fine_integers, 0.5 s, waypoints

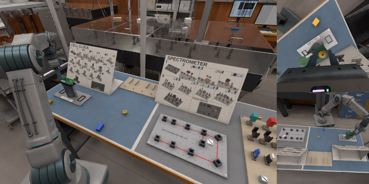R 539 303 152, 0 0 -100, 69 73 0, 37. Base. Camera -78 -333 595, 77 16 -62, 19 -98 -1
53867,30313,15222,-11610,-29153,5,3743,0,0,0

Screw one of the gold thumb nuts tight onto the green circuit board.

53793,30271,15275,-12189,-28919,19,1643,49,2,-1
